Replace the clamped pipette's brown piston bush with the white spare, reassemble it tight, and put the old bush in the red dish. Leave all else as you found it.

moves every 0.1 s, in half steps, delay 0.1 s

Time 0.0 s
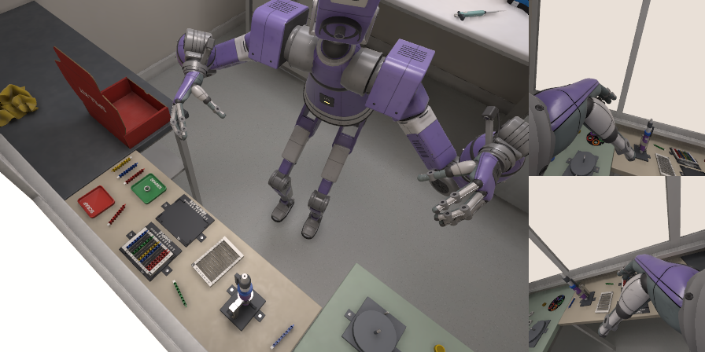C557 R469661394551558436421502439096t515488623i521606624m504606625r487607622e454688491 L593638331416554490515540591096t515512623i521394624m504394625r487393622e648693379

hold
R500494500e498488509 L500494500
R500480500e494462520 L500480502e512478509
R500464502498500500500e494438526 L500464502498500500500e520458516
R500450502e492426527 L502450501e522446513
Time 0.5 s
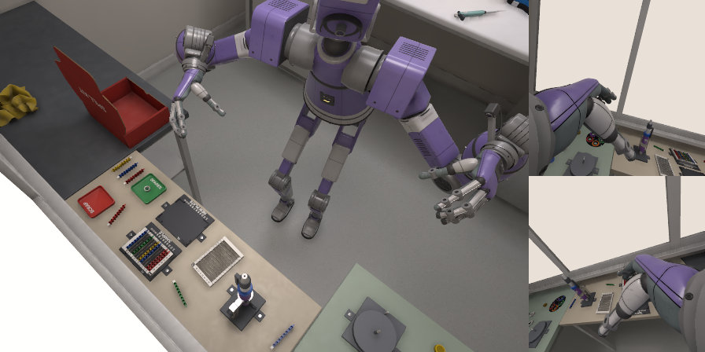C557 R469658394551558436421502439096t515488623i521606624m504606625r487607622e453685492 L593635331416554490515540591096t515512623i521394624m504394625r487393622e649691380

R500444502e490422521 L502444501e519440510
R500448500e495428515 L500448502e514444509
R500454500500500500500e499438515 L500454500e509452510
R500456500e501440514 L500456500e507454511
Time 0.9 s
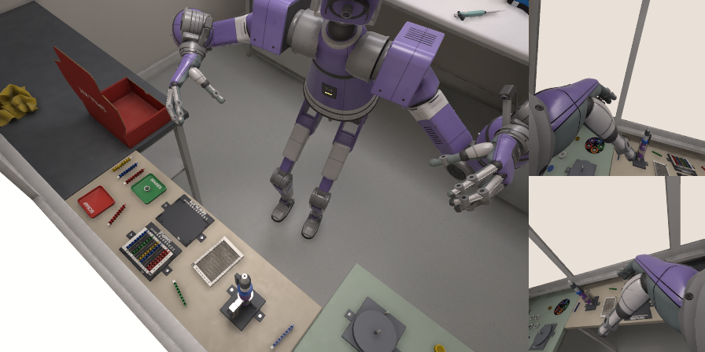C557 R469646394551557436421502439096t515488623i521606624m504606625r487607622e452669497 L593623331416553490515540590096t515512623i521394624m504394625r487393622e653679382

R500458500e502438516 L500458500e508454515
R500464500e505440519 L500466498e506456517
R500480498e509448521 L499480496e503466522
R498498499502500500500e506468515 L497498497502500500500e504484518
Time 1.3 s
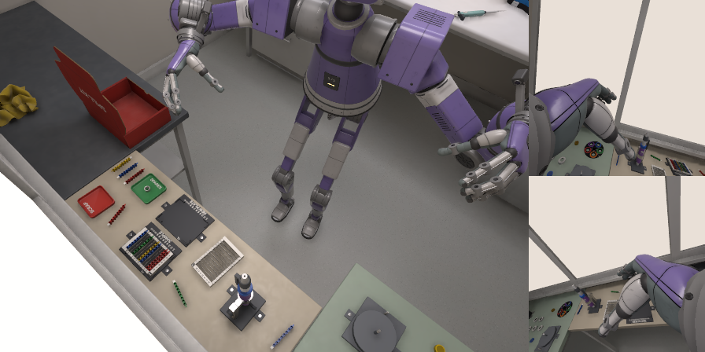C557 R469638394551557436421501439096t515488623i521606624m504606625r487607622e452655501 L593615331416553490515540590096t515512623i521394624m504394625r487393622e654668385

R500506498e502486508
R500504500e498498500
hold
hold
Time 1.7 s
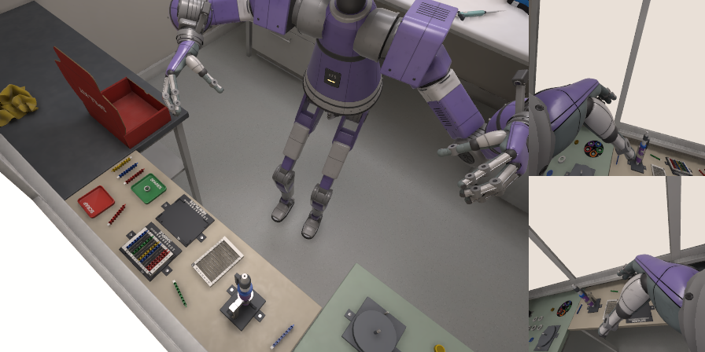C557 R469639394551558437421503439096t515488623i521606624m504606625r487607622e453651503 L593616331416554491515539591096t515512623i521394624m504394625r487393622e655667387

R500496500
Ri499500500m500493500r500499500
Ri497500500m500467494r500480501
Ri495500500m501445473r501448487
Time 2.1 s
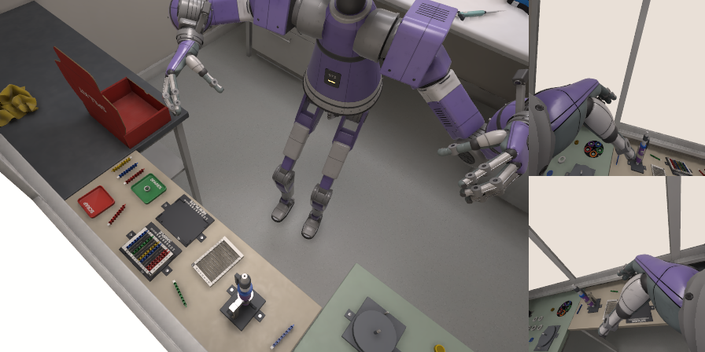C557 R469639394551558436421502439096t515488623i520606624m504601625r487605622e453651503 L593615331416554491515540591096t515512623i521394624m504394625r487393622e655667387

Ri495500500m502450457r502438457
Rm502474462r502460447
Rm501493479
Rm500498493r501499488
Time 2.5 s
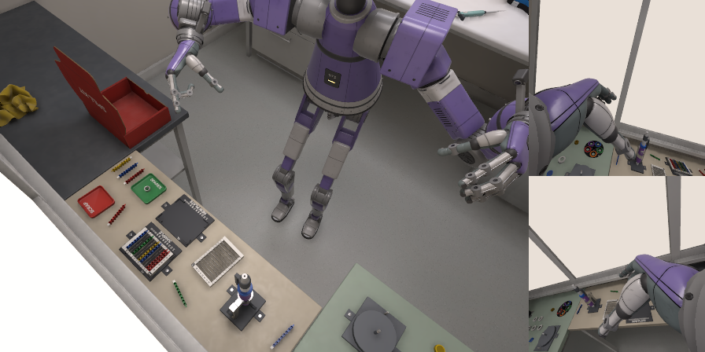C557 R469639394551558436421502439072t515488623i515605624m506544582r489540575e453651503 L593615331416554491515540591096t515512623i521394624m504394625r487393622e655667387

Rm500499495r500500495
Rm500500496r500500497
hold
hold
hold
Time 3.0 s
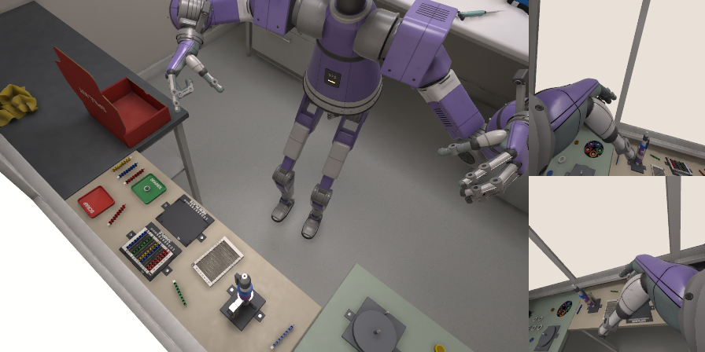C557 R469638394551558436421502439072t515488623i515605624m506544574r490540566e453651503 L593615331416554491515540591096t515512623i521394624m504394625r487393622e655667387

hold
R504498499499500496500
R513492495497498486500e500500498
R522486491493496477500e500500498
R532480488490496465500e500500498
R540472487488496456500e499502496
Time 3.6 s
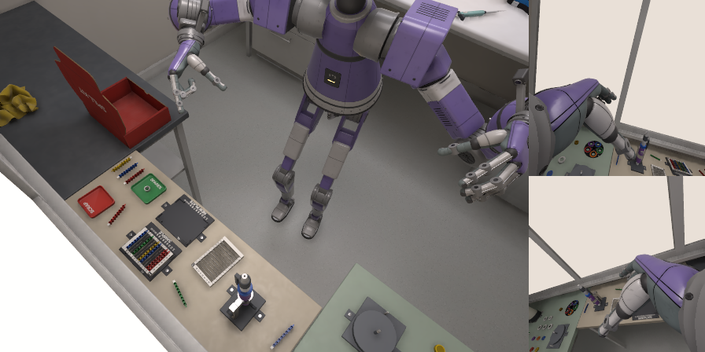C557 R473636392559549435423510437072t515488623i515605624m506544574r490540566e453651502 L593615331416554490515540591096t515512623i521394624m504394625r487393622e655667387

R546460487485494444500e499504494
R552452486486492429500e498506492
R551444488487490419500e498506490
R545432492489488408500e500504490
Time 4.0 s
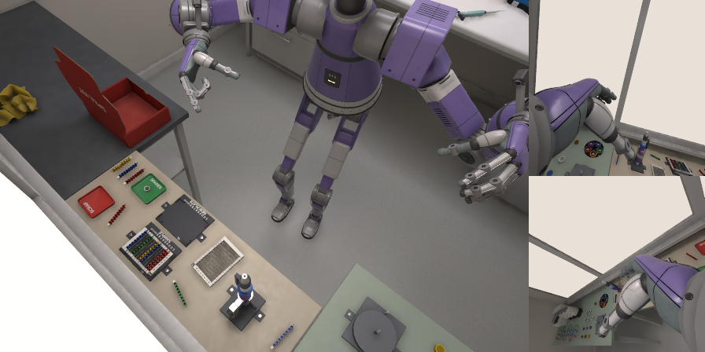C557 R482628390574518435433531433072t515488623i515605624m506544574r490540566e452652501 L593615331416554491515539591096t515512623i521394624m504394625r487393622e655667387

R536426496493486399500e500506490
R524416498495484388500e499506488
R508418498501482379500e499506486
R491418498505478370500e496506484
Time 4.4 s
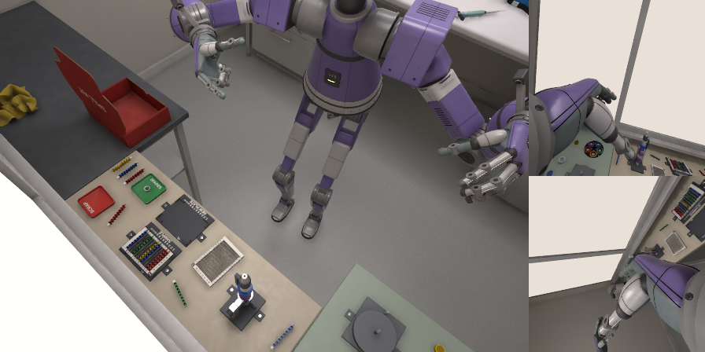C557 R490610389571459443476562425072t515488623i515605624m506544574r490540566e452653499 L593615331416554491515540591096t515512623i521394624m504394625r487393622e655666387

R472428494509474364500e496506484
R453442490512472358500
R437458486514470355500
R425480478516466348500
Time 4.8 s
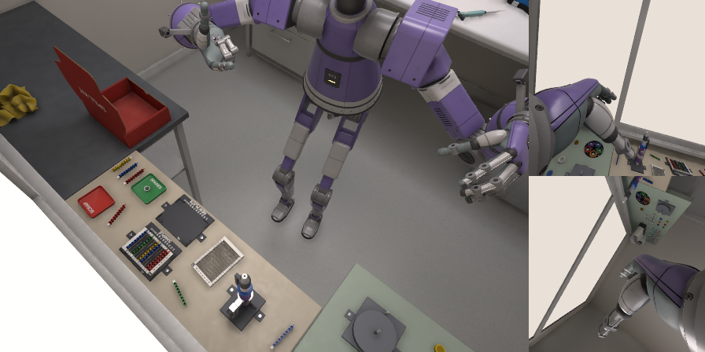C557 R480591387503416445560546434072t515488623i515605624m506544574r490540566e451653495 L593615331416554490515540591096t515512623i521394624m504394625r487393622e655666387

R424496475516462348500
R431510469514460349500e493498477
R438526465514462349500e490490476
R449542465513466353500e490490476
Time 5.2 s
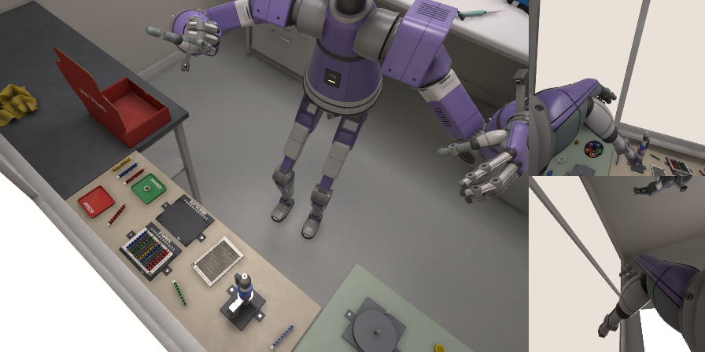C557 R465592382448449431585474455072t515488623i515605624m506544574r490540566e450654491 L593615331416554491515540591096t515512623i521394624m504394625r487393622e655667387

R461560464514472355500e492492475
R474570467513478363500e493490477
R483578471512486368500e493488477
R493584477514494376500e493488477
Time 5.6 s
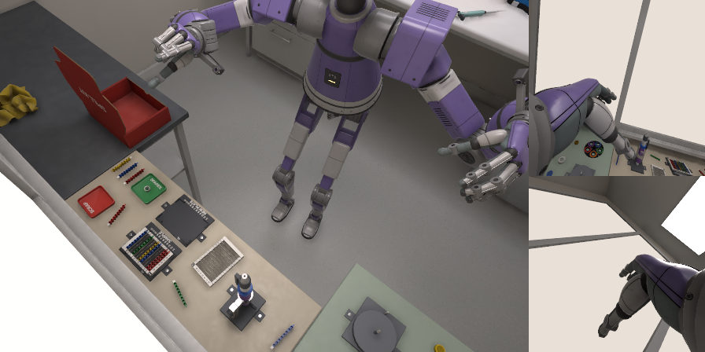C557 R455609373451526417517409462072t515488623i515605624m506544574r490540566e448651484 L593615331416554490515540591096t515512623i521394624m504394625r487393622e655666387

R503584485516500385500e493488479
R510586491518506391500e493486479
R516580498519512405500e494486481
R518572506520516417500e496486482
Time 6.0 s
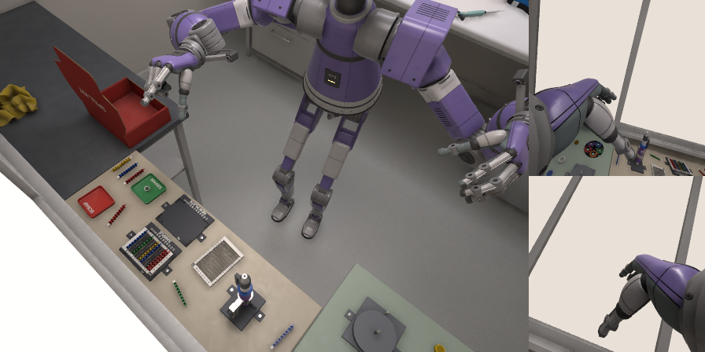C557 R458628370489562422445431453072t515488623i515605624m506544574r490540566e447649480 L593615331416554490515540591096t515512623i521394624m504394625r487393622e655666387

R519564510523518429500e494490485
R518560514522520437500e496490484
R518552516521520448500e495490487
R516542517517518459500e496492491
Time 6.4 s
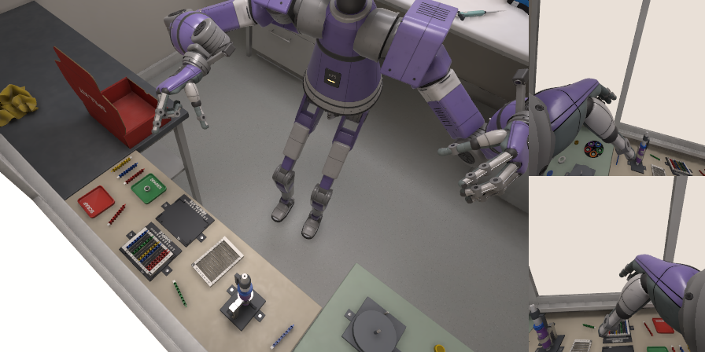C557 R462641372511572431417470454072t515488623i515605624m506544574r490540566e446647478 L593615331416554491515540591096t515512623i521394624m504394625r487393622e655666387

R512530516514514470500e498494492
R509522514511512477500e499494494
R506516509509508486500e499496494
R503508503504504493500
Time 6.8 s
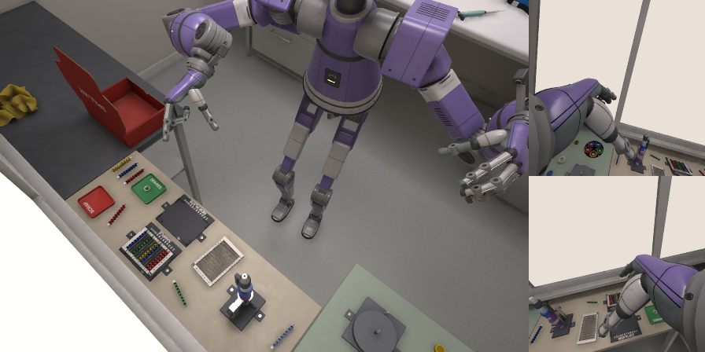C557 R465648376522574437407496463072t515488623i515605624m506544574r490540566e446646476 L593615331416554490515540591096t515512623i521394624m504394625r487393622e655666387

hold
R500500500
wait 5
E499500
E486505
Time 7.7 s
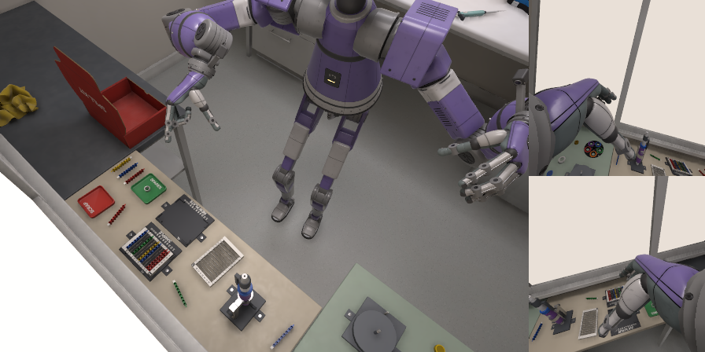C557 R466649376524575438407500464072t515488623i515605624m506544574r490540566e446646476 L593615331416554491515540591096t515512623i521394624m504394625r487393622e655666387

E459516
E425529
E396540
E383545
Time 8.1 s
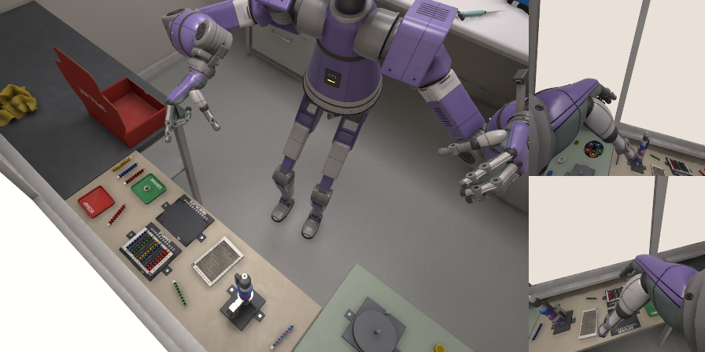C557 R466649376524575438407500464072t515488623i515605624m506544574r490540566e446646476 L593615331416554491515540591096t515512623i521394624m504394625r487393622e655666387

E388543
E412534
E446521
hold
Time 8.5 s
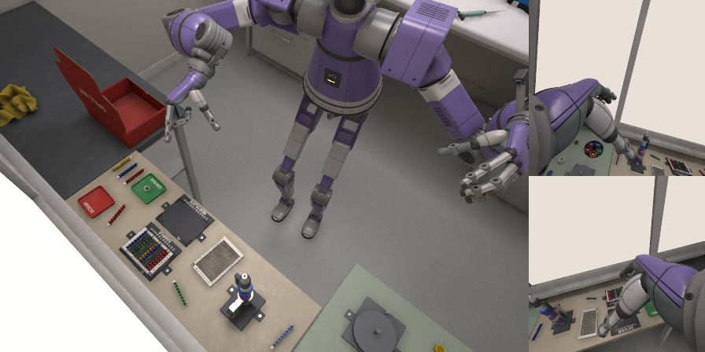C557 R466649376524575438407500464072t515488623i515605624m506544574r490540566e446646476 L593615331416554491515540591096t515512623i521394624m504394625r487393622e655666387

hold
hold
hold
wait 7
B508502502
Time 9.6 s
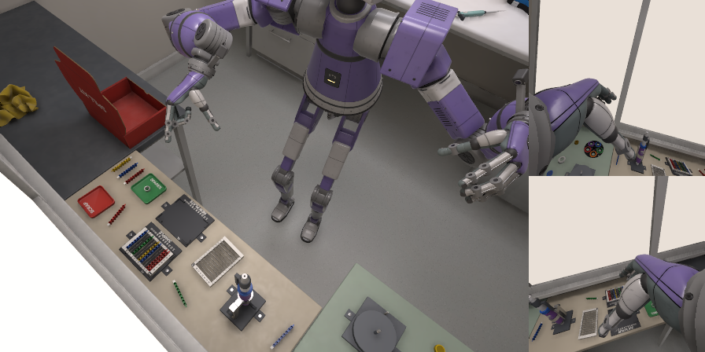C557 R466649376524575438407500464072t515488623i515605624m506544574r490540566e446646476 L593615331416554491515540591096t515512623i521394624m504394625r487393622e655666387

B522504507
B537507512
R495506486503500500500 B547510515
R498504493 B553511516
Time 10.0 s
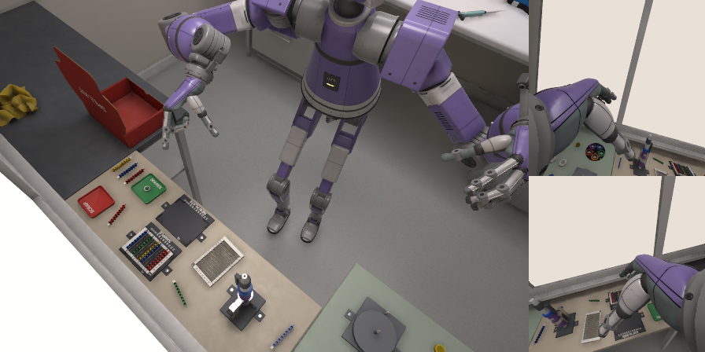C557 R465649368525575438407500463072t515488623i515605624m506544574r490540566e443646466 L593615325416553489513540591096t515512623i521394624m504394625r487393622e653666381

B551511515
B542509513
B529506509
B514503505
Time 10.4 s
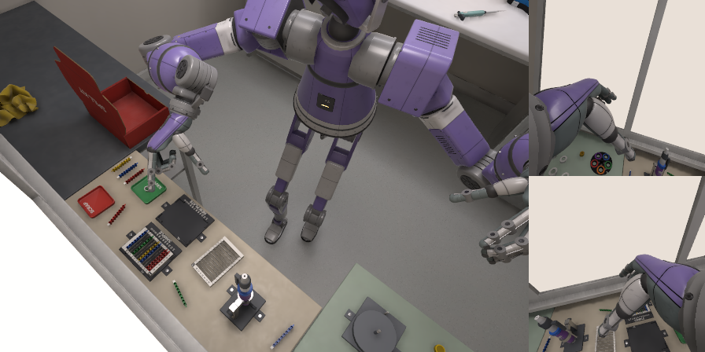C557 R462650339528575440409500458072t515488623i515605624m506544574r490540566e435646436 L592615302417554485509539592096t515512623i521394624m504394625r487393622e650666362

hold
hold
hold
hold
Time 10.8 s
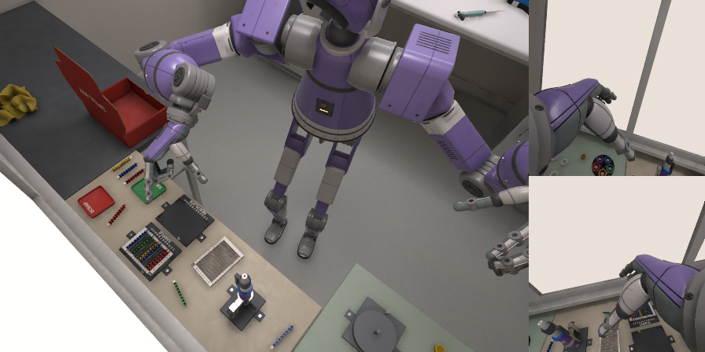C557 R463649338528575440409500458072t515488623i515605624m506544574r490540566e435646435 L592615302417553485509540591096t515512623i521394624m504394625r487393622e650666362

hold
hold
hold
L500500500
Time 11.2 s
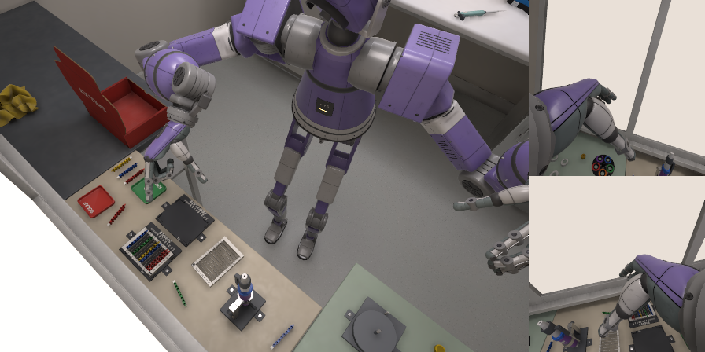C557 R462650338528575440409500458072t515488623i515605624m506544574r490540566e435646435 L592615301417554485509540591096t515512623i521394624m504394625r487393622e650666362

hold
hold
hold
hold
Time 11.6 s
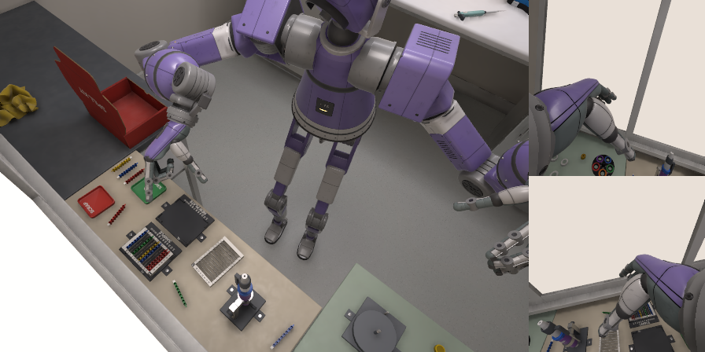C557 R462650338528575440409500458072t515488623i515605624m506544574r490540566e435646435 L592615301417554485509540591096t515512623i521394624m504394625r487393622e650666362

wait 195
R503506497t500503501i500491502 L481512494509500502500t500497501i500503501m500503500r500503500
R507512493500498500500t500509502i500486502 L461526487517500502500t500492501i500508501m500509500r500509500
R508516488500496500500t500511501i500484501 L448536483523498501500t500488501i500511501m500512500r500512500
R508516488500496500500t500512500i500488500 L439538484526498501500t500488500i500512500m500512500r500512500
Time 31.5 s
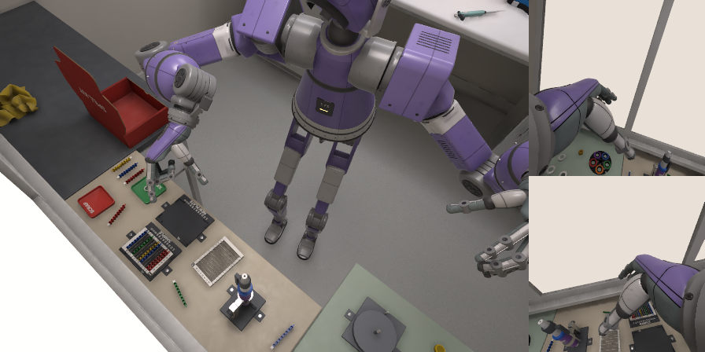C557 R463651337528575440410500457064t515491624i515597625m506544574r490540566e436646435 L588618300416554488508534594095t515508624i521399625m504398625r488397622e650666361

R511518488501496499500t500510500i500489500 L434540484526498501500t500489500i500511500m500512500r500512500
R512518487501494499500t500511500i500495500 L427540486525498498500t500488500i500511500m500512500r500512500
R511520488501494501500t500511500i500496500 L423540488527496497500t500494500i500502500m500501500r500506500
R511520488501494501500t500504500i500495500r500500499 L417540491527496494500t501478498i500511499m500505499r500505500
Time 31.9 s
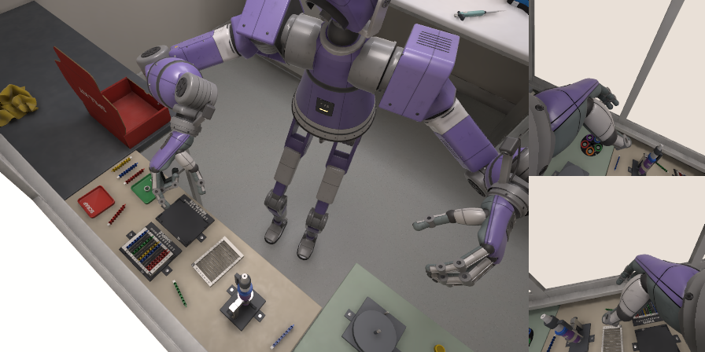C557 R465654334531575442411501454042t515506625i515582626m506544574r490540566e436649433 L574626297417555497507516599064t515493624i521414626m504414625r488414622e651661358

R511518488500494500500t501519498i502477496m500500497r500500497 L417538494524496491500t500497500i500504500m500505500r500503500e487458451
R513520488500494500500t500502500i500499500m500499500r501500500 L416538498521494489500t500501500i500503500m500505500e468470442
R513522488501494501500t499500500m500500501r500500501 L416536501516492488500e448490441
R513522488501492501500t499494500 L414538504512492487500e430506441
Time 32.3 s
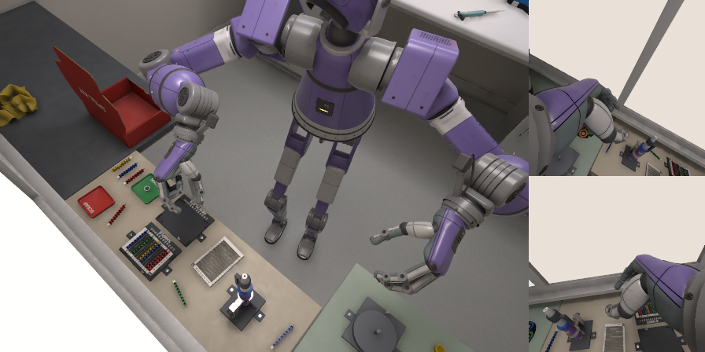C557 R468659332533576444413501450021t516520624i516568624m506543573r490540565e437651431 L557635296420560505504497600049t515484624i521420625m504419625r488419622e649653348

R513522488500492500500 L414540507506492487500
R518528486500494500500t500499500 L411548510502492486500
R517528483501494501500 L411554510499492486500
R519532482501494501500 L413562508498492487500
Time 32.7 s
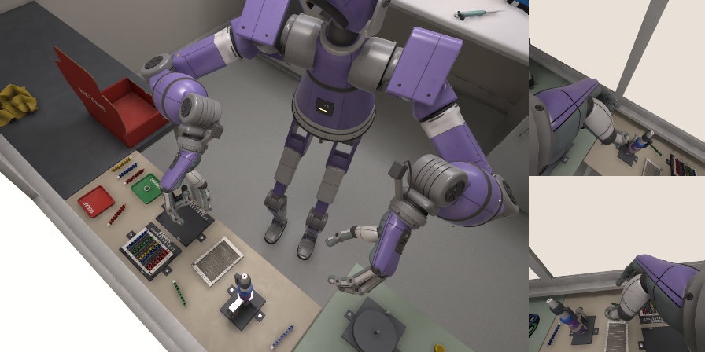C557 R472665329535577446416500445032t515514624i515579626m506544575r490540566e439655429 L536645298427568503497492600052t515487624i521420625m504419625r488419622e627657335

R520534480501494501500 L415564508494492489500
R520534480 L417564507491494489500
R517530483500496500500 L427560505491496492500
R516528485500496500500 L438554504491496495500
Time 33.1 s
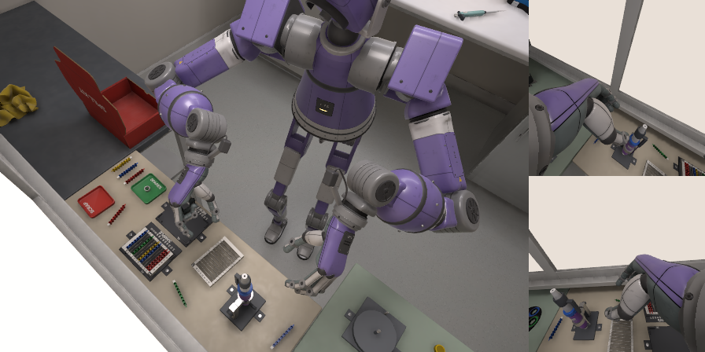C557 R476672325536578449418500442032t515514624i515579626m506544575r490540566e442659426 L519659299433574497491497600052t515487624i521420625m504419625r488419622e611664333

R509516490 L465532504
L487512502
hold
hold
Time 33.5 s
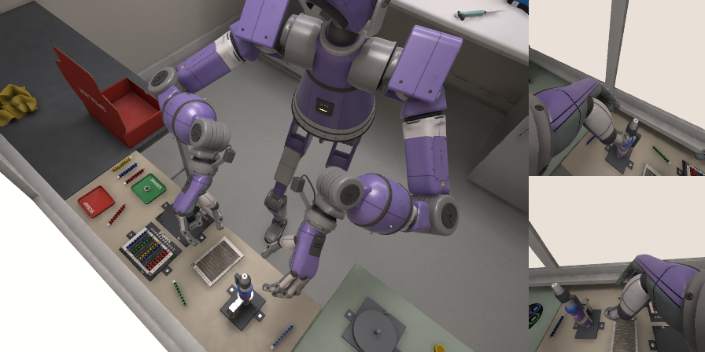C557 R477674323537578449419500441032t515514624i515579626m506544575r490540566e443660425 L512665299434575493490500599052t515487624i521420625m504419625r488419622e607667334

L490512496t500498500i500502500m500502500r500502500
L477526496t500493500i500504500r500504500
L469538496t500499500i500502500r500502500
L466542496499498499500t500495500i500504500m500502500r500503500e476512506
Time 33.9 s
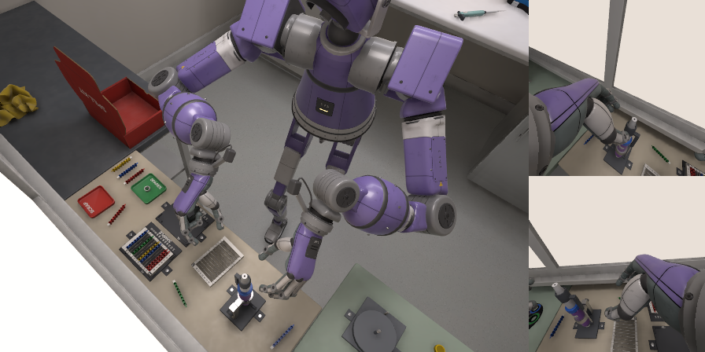C557 R477674323537578449419500441032t515514624i515579626m506544575r490540566e443660425 L509669299434575494490500599046t515483624i521422625m504421625r488421622e604669335

L469536496t501483497i500511498m500506499
L474530496t500499500i500501500m500501500r500502500
L479526497i500498500m500501500
L483520498
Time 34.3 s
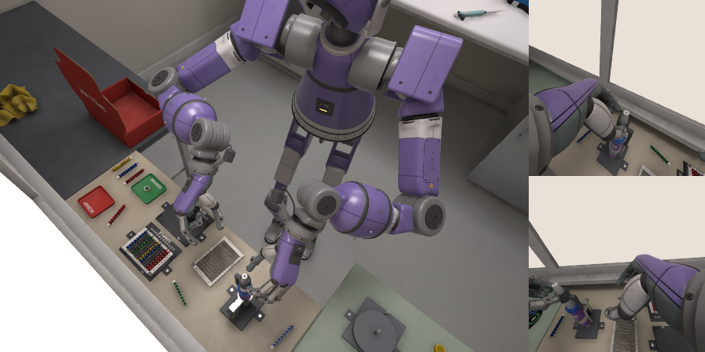C557 R477674323537578449419500441032t515514624i515579626m506544575r490540566e443660425 L503676298435575493489500599035t516476624i521427625m504424625r488424622e600671336

L492510501
L497504500
hold
Lt500497500i500502500m500502500r500503500
Lt500495500i500504500m500504500r500505500
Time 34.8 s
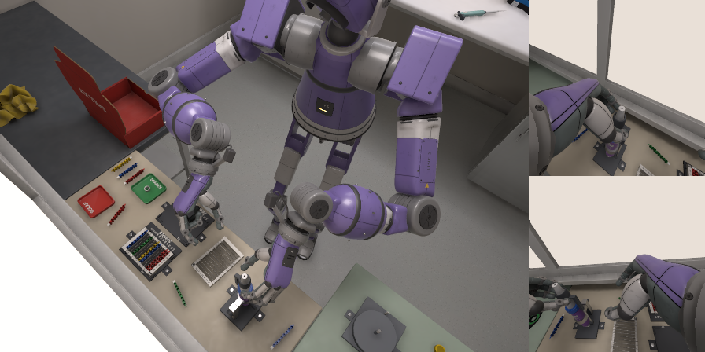C557 R477674323537578449419500441032t515514624i515579626m506544575r490540566e443660425 L501678298435575493489500599042t515482624i521425625m504424625r488424622e599672337

Lt500495500i500504500m500504500r500505500
Lt500496500i500504500m500504500r500505500
Lt500496500i500504500m500504500r500505500
Lt500496500i500504500m500504500r500505500
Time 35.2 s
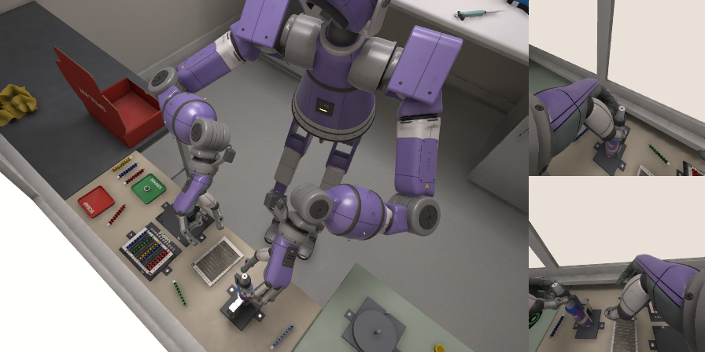C557 R477674323537578449419500441032t515514624i515579626m506544575r490540566e443660425 L501678298435575493489500599032t515477624i521429625m504429625r488430622e599672337

Lt500496500i500504500m500504500r500505500
Lt500496500i500504500m500504500r500505500
Lt500496500i500504500m500504500r500505500
Lt500501500i500499500m500504500r500505500
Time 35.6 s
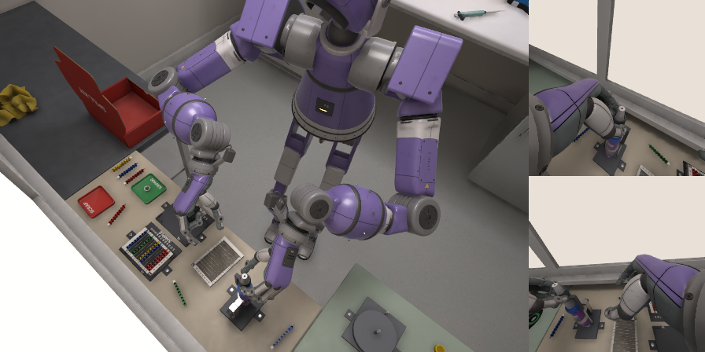C557 R477674323537578449419500441032t515514624i515579626m506544575r490540566e443660425 L501678298435575492489500599024t515473625i521434625m504434625r488436622e599672337

Lm500504500r500505500
Lt500489497i500506498m500501499r500501500
Lt502471490i499517495m500506497
Lt503468487i499518494m500508496
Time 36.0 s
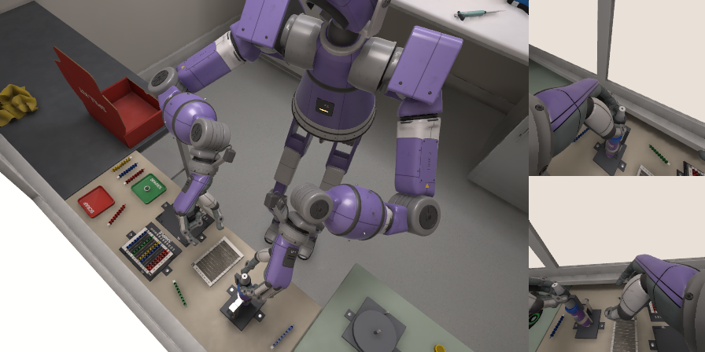C557 R477674323537578449419500441032t515514624i515579626m506544575r490540566e443660425 L501678298435575493489500599021t515471624i521435625m504436625r488441622e599672337

Lt504468486i499519493m500509496
Lt504466485i499521492m501510496
Lt504466485i500522492m501511496
Lt505461481i500525490m501512495
Lt506457477i499527489m500513494
L501498499t507455474i498528488m500514494
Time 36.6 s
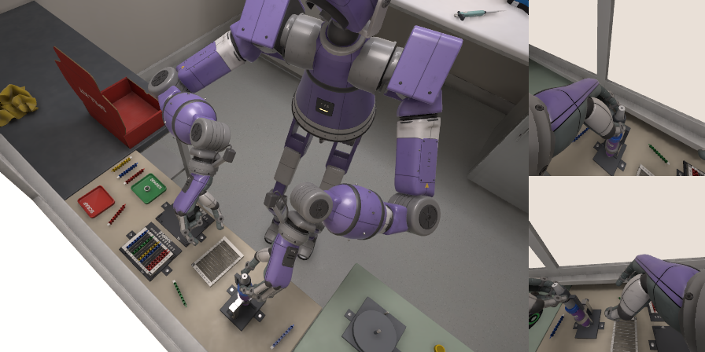C557 R477674323537578449419500441032t515514624i515579626m506544575r490540566e443660425 L501678298435575492489500599018t515469624i523435625m504436625r488440622e599672337

L501488499
L501478498m501515493
L504468498t509456475i499529487m502516493
L507458498
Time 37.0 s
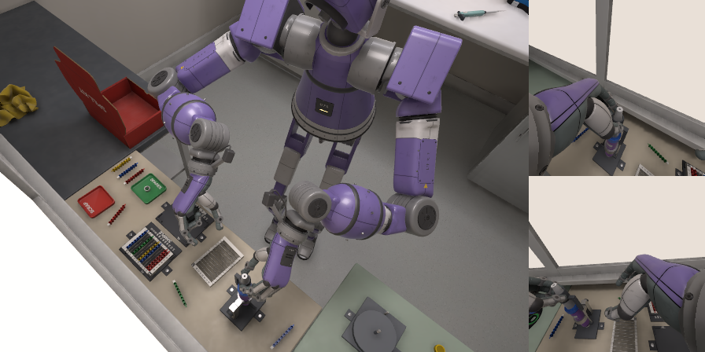C557 R477675323537578449419500441032t515514624i515579626m506544575r490540566e443661425 L500676298435576492489501599018t513468623i519435625m502436625r488440622e598671336

R501500501 L503462500
L499456499e490476484
L497442500e486470480
L500430500e480466477
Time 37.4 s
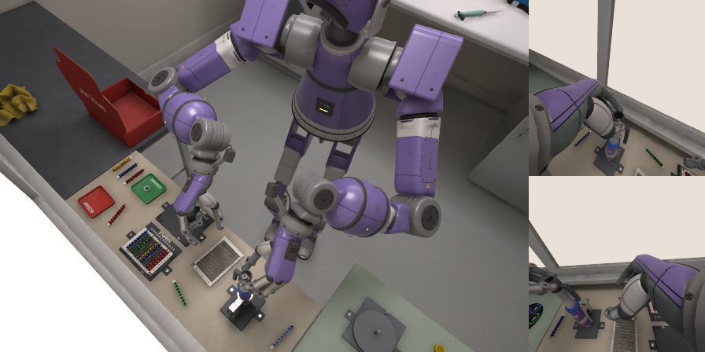C557 R477674323537578449419500441032t515514624i515579626m506544575r490540566e443660425 L501667297435575492489501599017t514468623i524436625m503435625r488440622e597668334

L499424501e477464477
L499426501
L500440500
L500458500
